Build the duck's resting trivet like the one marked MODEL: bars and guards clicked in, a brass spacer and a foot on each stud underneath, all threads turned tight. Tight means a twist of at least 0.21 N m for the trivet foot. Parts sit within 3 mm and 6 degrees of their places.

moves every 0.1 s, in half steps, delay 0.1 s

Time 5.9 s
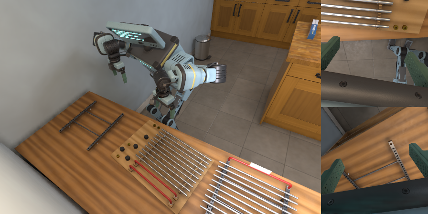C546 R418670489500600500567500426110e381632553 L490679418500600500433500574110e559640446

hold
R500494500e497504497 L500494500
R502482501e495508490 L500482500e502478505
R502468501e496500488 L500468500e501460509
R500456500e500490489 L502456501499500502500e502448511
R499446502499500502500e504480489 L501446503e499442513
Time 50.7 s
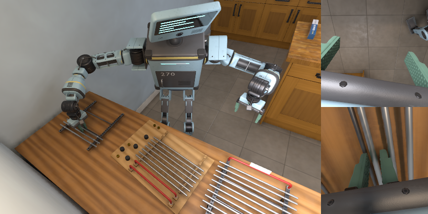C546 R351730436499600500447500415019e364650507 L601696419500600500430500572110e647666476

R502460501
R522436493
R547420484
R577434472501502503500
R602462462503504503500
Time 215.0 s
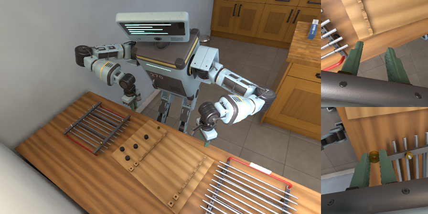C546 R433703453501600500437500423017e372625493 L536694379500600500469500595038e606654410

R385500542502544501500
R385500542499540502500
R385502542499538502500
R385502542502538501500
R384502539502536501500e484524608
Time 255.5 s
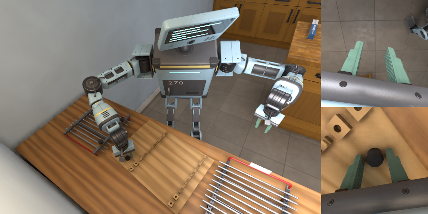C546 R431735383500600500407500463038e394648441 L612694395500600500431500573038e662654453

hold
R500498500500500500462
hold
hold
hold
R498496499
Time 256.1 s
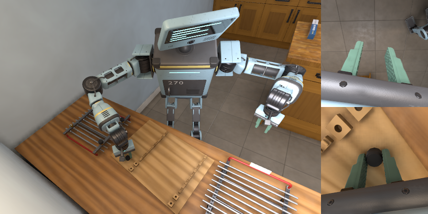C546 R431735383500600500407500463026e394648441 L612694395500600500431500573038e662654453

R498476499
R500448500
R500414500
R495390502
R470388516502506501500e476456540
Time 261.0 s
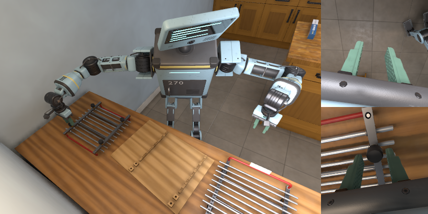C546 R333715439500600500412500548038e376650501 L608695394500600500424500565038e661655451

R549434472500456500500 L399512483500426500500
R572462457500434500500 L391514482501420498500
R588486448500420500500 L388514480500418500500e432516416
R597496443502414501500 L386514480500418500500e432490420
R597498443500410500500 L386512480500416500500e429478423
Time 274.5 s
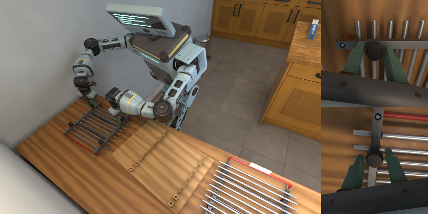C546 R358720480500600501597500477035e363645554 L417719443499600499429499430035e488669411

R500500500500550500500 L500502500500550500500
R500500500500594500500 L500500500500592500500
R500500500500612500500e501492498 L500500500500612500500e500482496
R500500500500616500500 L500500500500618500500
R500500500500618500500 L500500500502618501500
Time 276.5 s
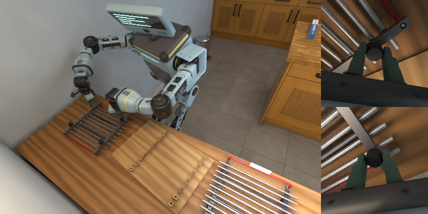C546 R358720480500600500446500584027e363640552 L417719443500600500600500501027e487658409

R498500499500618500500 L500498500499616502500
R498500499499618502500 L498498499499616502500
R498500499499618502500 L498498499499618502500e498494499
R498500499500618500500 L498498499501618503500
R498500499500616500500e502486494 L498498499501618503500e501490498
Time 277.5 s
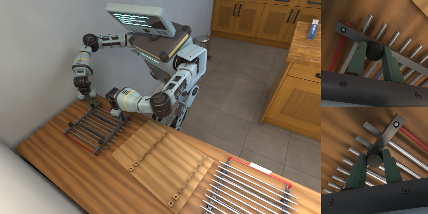C546 R358720480500600501596500528027e364636550 L417720443500600499473499404027e486655409

R498500499500492500510 L498498499502492501510
R500500500500450500508 L498498499502450501508
R500500500500406500500 L500498500500406500500e500500500
R500502500500386500500 L502502501501386498500
R500500500500384500500 L500502500501384498500
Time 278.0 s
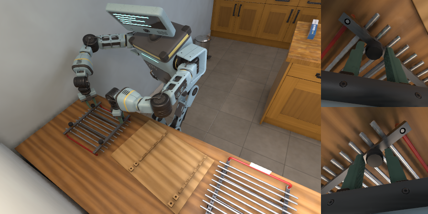C546 R358720480500600501580500561035e364637551 L417719443499600500509500400035e487655408

R502500501500384500500e499504504 L500502500501384498500e500506500
R502500501500382500500 L500500500498384499500
R500500500500382500500 L502500501498382499500
R500500500500382500500 L502500501500382500500
R498500499500384500500e499504502 L500500500501384498500e502504501
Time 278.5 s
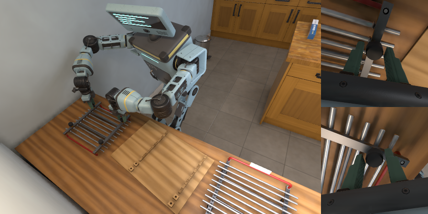C546 R358720480500600501481500598035e363639552 L417719443499600499593500463035e487657409

R500500500500384500500 L500500500501384498500
R500500500500382500500 L500500500500382500500
R500502500500382500500 L500502500500382500500e502508501
R500500500500384500500 L498500499500384500500
R500500500500384500500 L500500500501384498500
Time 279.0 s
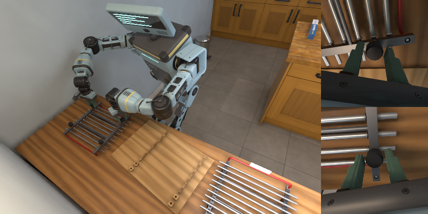C546 R358720480500600500404500527035e363641552 L417719443499600500575501567035e487659409

R500500500500382500500e499502502 L502502501501382498500
R500498500500382500500 L500500500500382500500e500506500
R500498500500384500500 L500498500500384500500
R500500500500384500500 L500498500501384498500
R500500500500382500500 L500502500501382498500
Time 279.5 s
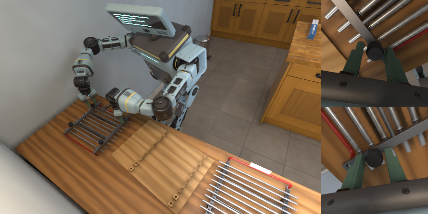C546 R358720480500600500432500426035e363642553 L417719443499600500474500597035e488662409

R500500500500382500500e500500500 L500502500498382499500e499510502
R500502500500384500500 L500500500498384499500
R500500500500384500500 L500498500500384500500
R500500500502382501500 L500500500500382500500e503512503
R500500500500382500500 L500500500500382500500
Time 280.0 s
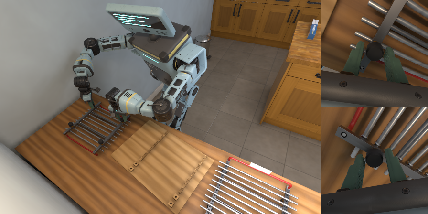C546 R358720480500600500546500411035e363644553 L417719443500600500400500509035e488666410

R500500500500384500500 L500500500500384500500
R499502502500392500500e500500500 L500504500501392498500e501516503
R501500498500432500500 L500500500500432500500
R501500498500476500500 L500500500500476500500
hold
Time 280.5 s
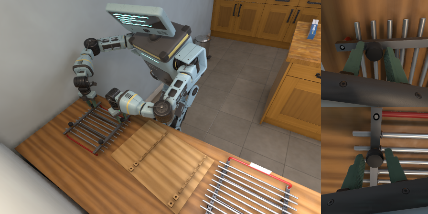C546 R358720480500600500597500475035e363644554 L417719443500600500427500432035e488669411

L500500500
R499500502500508500465 L500500500500508500465
R500500500500548500500 L500500500500550500500
R500500500500594500500 L500500500500594500500
R500500500500614500500 L500500500499612502500e500482496
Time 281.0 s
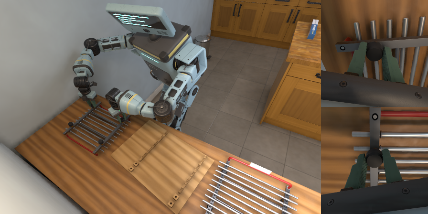C546 R358720480500600500593500462026e363644554 L417719443500600500418500443026e488669411

R500500500500616500500 L500500500499616502500
R500500500500616500500e501492498 L500500500500618500500
R500500500500618500500 L500500500500618500500
R500500500500618500500 L500500500502618501500e500482496
R500500500500618500500 L500500500502616501500
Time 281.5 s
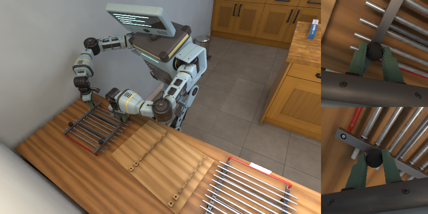C546 R358720480500600500498500400026e363643553 L417720443500600499417500556026e487664410

R500500500500618500500 L500500500502616501500
R500500500500616500500e501492498 L500500500502618501500e501488496
R500500500500616500500 L500500500502618501500
R500500500500618500500 L501500498502616501500
R500500500500618500500 L501500498502616501500e503488497
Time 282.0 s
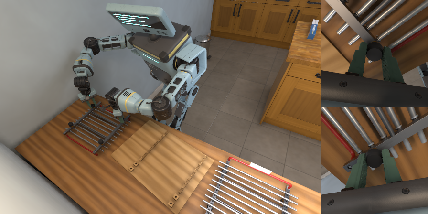C546 R358720480500600501415500447026e363642553 L417720443500600499502501600026e487661409

R500500500500618500500 L501500498502618501500
R500500500500618500500e501490496 L501500498502618501500
R500500500500616500500 L501500498502616501500
R500500500500616500500 L501500498500616500500e499488497
R500500500500618500500 L501500498500618500500
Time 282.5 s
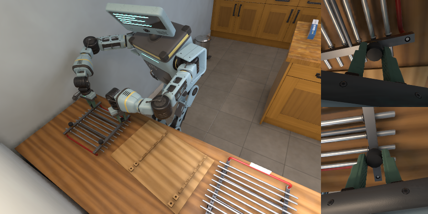C546 R358720480500600501415500553026e363641552 L417720443500600500590501543026e487659409

R500500500499618502500 L501500498499618502500
R500500500499616502500e501488496 L501500498499616502500e501488498
R500500500500616500500 L501500498499616502500
R500500500500618500500 L498500499501618503500
R500500500500618500500 L498498499502618501500e500492500
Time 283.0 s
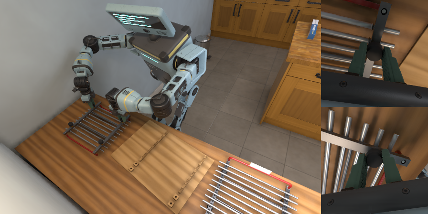C546 R358720480500600501520499598026e364638551 L417720443500600499572499430026e486656409

R500500500500618500500 L498498499501616503500
R500500500499616502500e503484497 L498500499501616503500
R500500500499608502500 L500498500502610501500
R500500500500568500500 L500498500502568501500
R500500500500524500500 L500498500502524501500
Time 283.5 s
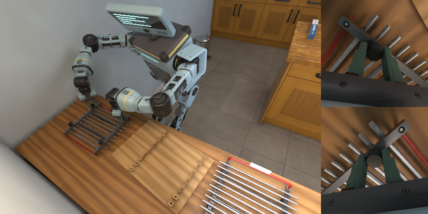C546 R358720480500600501592500539026e364636550 L417720443500600499483499401026e486655409

hold
hold
hold
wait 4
R500500500500452500510 L500498500502450501510e500494500
R500500500500402500509 L500498500500402500509
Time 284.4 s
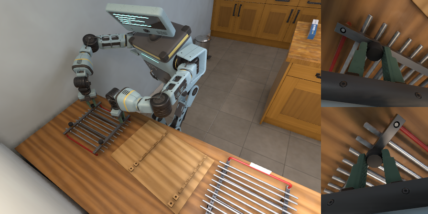C546 R358720480500600501594500533026e364636550 L417720443500600499477499403026e486655409

R500500500500384500500 L500498500501386498500
R500500500500384500500 L500500500503384499500
R500500500500384500500e499504502 L500500500500382500500e503506499
R500500500500382500500 L502500501500382500500
R501500498500382500500 L500500500500384500500
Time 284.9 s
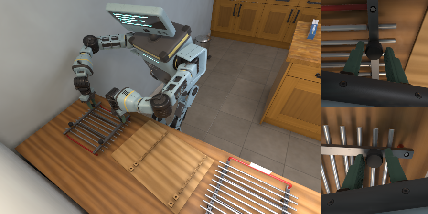C546 R358720480500600501515499599035e364638551 L417719443499600500576500435035e487656409

R500500500500384500500 L500502500501384498500e500506500
R500500500500384500500 L500500500501382498500
R500500500500382500500e499504502 L500500500501382498500
R498498499500382500500 L500500500500384500500
R498500499500384500500 L500502500498384499500
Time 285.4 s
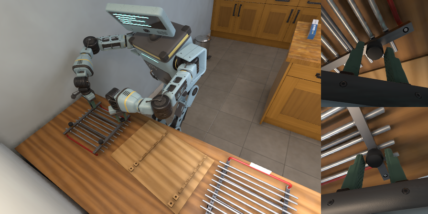C546 R358720480500600501412499548035e363641552 L417719443499600500588501548035e487659409

R500502500500384500500 L500502500499382497500e499506502
R500500500500382500500 L499498502501382498500
R502500501500382500500e499500502 L500498500500384500500
R502500501500384500500 L503502499500384500500
R500498500500384500500 L501500498500382500500e502508501
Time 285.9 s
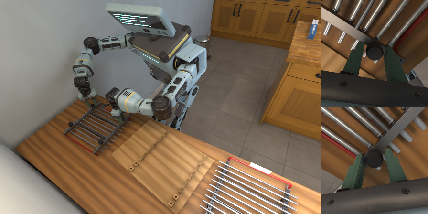C546 R358720480500600500412500452035e363642553 L417719443500600499507501600035e487661409

R498500499500382500500 L500500500500382500500
R498500499500382500500 L499500502501384498500
R500502500502384501500 L500502500501384498500e499512502
R502500501500384500500e500500500 L498500499500382500500
R502500501500382500500 L500500500500382500500
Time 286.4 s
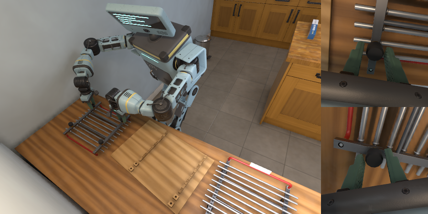C546 R358720480500600500514500401035e363644553 L417720443500600500409500541035e488664409

R500498500500382500500 L500498500500384500500
R500502500502382501500 L502502501499384497500
R498500499500384500500e501500498 L500500500498382499500e499512502
R500502500500392500500 L500502500500390500500
R500500500500432500500 L500500500500432500500
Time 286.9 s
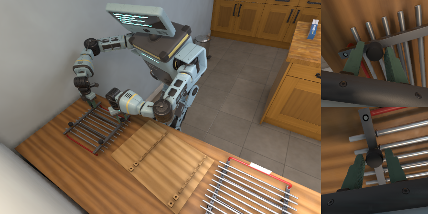C546 R358721480500600500591500458035e363645554 L417720443500600499416499446035e488668410

R500498500500476500500
L500500500
L500500500500500500500
hold
R500500500500508500465 L501500498500508500465
R500500500500548500500 L500500500500550500500
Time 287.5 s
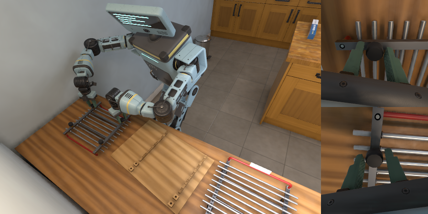C546 R358720480500600500597500476035e363645554 L417719443500600500428499431034e488669411

R500502500500594500500 L500500500500594500500e500484496
R500502500500614500500 L500500500502614501500
R500502500500616500500e501492496 L500500500502616501500
R500500500500616500500 L500500500499616502500
R500502500500618500500 L502500501499618502500e500484496
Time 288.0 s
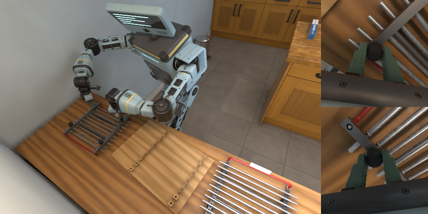C546 R358720480500600500541500409026e363644553 L417720443500600500401500514026e488666410

R500502500500618500500 L502500501499618502500
R500502500500618500500 L502500501502618501500
R500502500500616500500e501492498 L502500501502618501500e501486496
R500502500500616500500 L502500501502616501500
R500502500500618500500 L503500499502616501500
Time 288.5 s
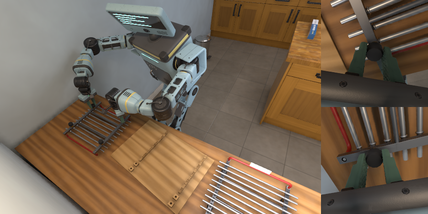C546 R358720480500600501429500430026e363642553 L417720443500600499479501598026e487662409

R500500500500618500500 L503500499502618501500e501488496
R500500500500618500500 L503500499502618501500
R500502500500618500500e501490496 L503500499500616500500
R500502500500616500500 L503500499500616500500
R500500500500616500500 L503500497500618500500e501488498
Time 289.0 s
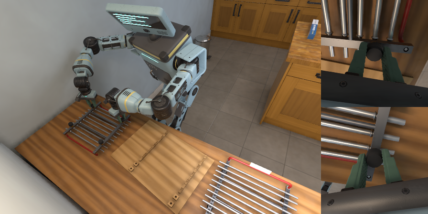C546 R358720481500600501405500533026e363641552 L417720444499600499578501562026e487659409

R498500499500618500500 L503500497500618500500
R498500499499618502500 L501500496500616500500
R498500499499618502500 L501500496500616500500e501488498
R498500499500616500500 L501500498500618500500
R498500499500616500500e501490496 L501500498502618501500
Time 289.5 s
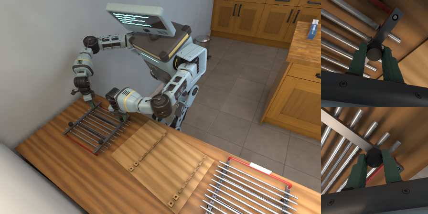C546 R358720480500600500476500597026e363640552 L417720444500600499595500468026e487657409

R498500499500618500500 L499500497501616503500e501490498
R498500499500618500500 L499500497501616503500
R498500499500618500500 L499500497501618503500
R498500499499616502500 L499500497501618503500
R498500499499608502500 L498500499501608503500e501492498
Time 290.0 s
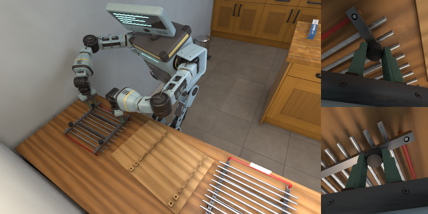C546 R358721480500600501576500565026e364638551 L418720443500600499513499401026e486655409

R498500499500568500500 L498498499502568501500
R498500499500524500500
hold
L498500499502500501500
R500500500500492500510 L498500499502492501510
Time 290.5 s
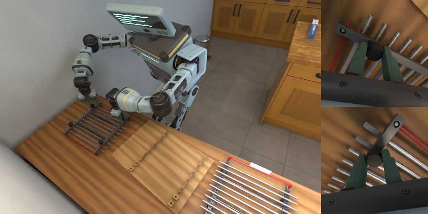C546 R358721480500600501596500528026e364637551 L418720443500600499472499404026e486654409

R500500500500452500509 L498498499502452501509
R500502500500410500500e499502502 L500500500500410500500
R500502500500390500500 L502500501500390500500
R502500501500386500500 L501500503500388500500e500504500
R500500500500386500500 L500500500501388498500
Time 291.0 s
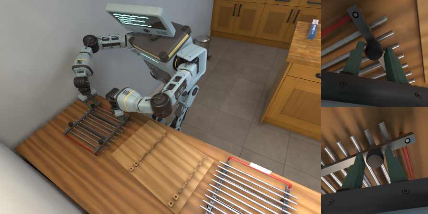C546 R358721480500600500557500582035e364638551 L417720443499600499538500408035e487656408

R500500500500388500500 L499502502501388498500
R500500500500388500500 L500502500500386500500e499508502
R500500500500386500500 L500500500500386500500
R500500500500386500500e500502500 L500500500500386500500e500502500
R500500500500388500500 L500502500501388498500
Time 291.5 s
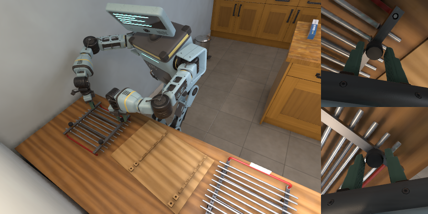C546 R358721480500600501446500584035e363640552 L417720443499600500600501500035e487657409

R500498500500388500500 L500498500501388498500
R500500500500386500500 L500500500500386500500
R500500500500386500500e499502502 L500500500498386499500e502506501
R500502500500388500500 L500500500501388498500
R500500500500388500500 L500500500501388498500
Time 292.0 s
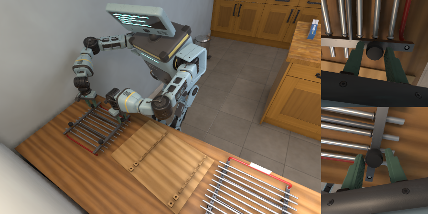C546 R358720480500600500400500493035e363642553 L417719443499600500548501588035e487660409

R500502500500386500500 L500502500500386500500e502508501
R500500500500386500500 L500500500500386500500
R500500500500388500500 L501500498500386500500
R500500500500388500500e500500500 L500500500501388498500
R500500500500386500500 L500500500501388498500
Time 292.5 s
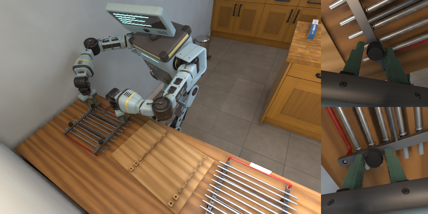C546 R358721480500600500448500414035e363644553 L417720443499600500455500589035e488662409

R501500498500386500500 L500500500500386500500e500508500
R502502501500394500500 L502502501500394500500
R500500500500434500500 L500500500500434500500
hold
R500500500
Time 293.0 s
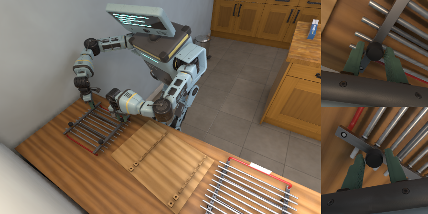C546 R358721480500600500528500404035e363645554 L417720443499600500404499527035e488665409

R500500500500500500500
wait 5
L500502500
hold
hold
hold
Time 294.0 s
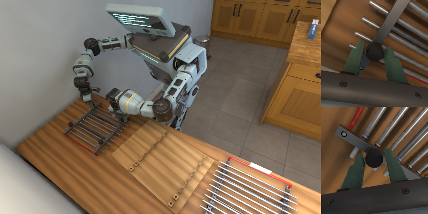C546 R358721480500600500528500404035e363645554 L417720443499600500404499528035e488665409

R500500500500544500465e501492496 L500500500500542500465
R500500500500588500500 L500500500500586500500
R500500500500602500500 L500500500500602500500
R500500500500598500500 L500500500500600500500e499488497
R500500500500574500500 L500500500500576500500
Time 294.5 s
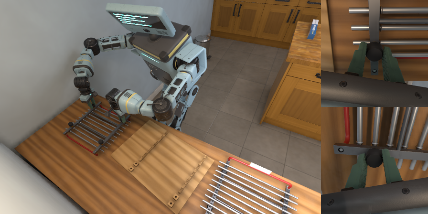C546 R358721480500600500460500408026e363644553 L417720443500600500444500583027e488663409

R500500500500548500500 L500500500500548500500
R500500500500538500500 L500500500500536500500
R500500500500534500500 L500500500500534500500
R500500500500534500500e501492496 L500500500500534500500
R501500498500538500500 L500500500500540500500
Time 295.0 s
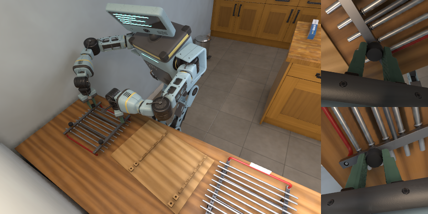C546 R358721481500600500431500428026e363644553 L417720443500600500477500597027e487662409

R501500498500562500500 L500500500499564502500e501488496
R501500498500590500500 L500500500499588502500
R500500500500602500500 L500500500500600500500
R498500499500598500500 L500500500500600500500
R499500497500574500500 L500500500500576500500e501490498
